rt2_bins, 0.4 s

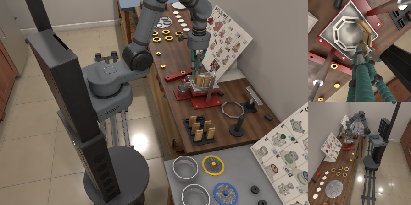R 495 -127 944, -5 -10 -99, -44 -89 11, 14. Base. Camera -219 -708 1648, 42 55 -72, 79 -62 -1

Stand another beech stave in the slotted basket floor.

0 129 130 127 128 128 128 255 128 128 128
